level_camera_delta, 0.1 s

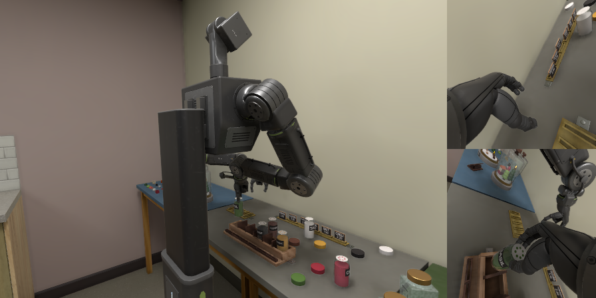R 59 359 1109, 0 100 -1, 10 1 99, 30, tips 13 15 105, 21 59 105, 5 58 105, -8 34 52, -15 28 52. L 183 384 1323, 0 100 0, -100 0 -6, 59, tips 13 -4 104, 20 -75 105, 5 -75 105, -8 -34 55, -18 -32 50. Base. Camera 1341, 0 11 99, 100 3 0

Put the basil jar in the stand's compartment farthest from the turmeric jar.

R500512501500500500485t502524493i498488497m500487496r500500500l501501500 L500500500500500500501t500500500i500500500m500499500r500500500l500500500 B500500500
